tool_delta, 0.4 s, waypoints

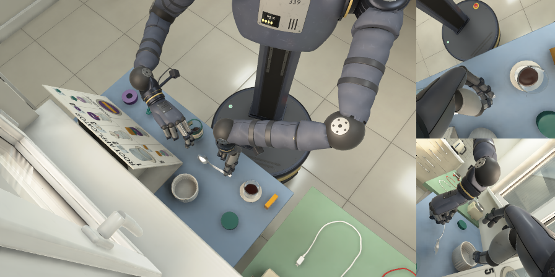R -130 973 442, 21 82 -53, 60 -54 -59, 60, tips 15 9 125, 23 85 126, 7 84 125, -10 40 66, -21 39 60. L 7 1096 377, -26 78 -57, -38 -62 -69, 0, tips 15 -41 124, 24 -52 125, 6 -53 125, -10 -43 56, -22 -42 51. Base. Camera 1144, -5 91 41, 100 5 0

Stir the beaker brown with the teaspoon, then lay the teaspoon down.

R501501499500500500501t500499500i500500500m500500500r500500500l500500500 L499488516500500500501t502488496i498505498m500506497r501501501l501501501 B501500501
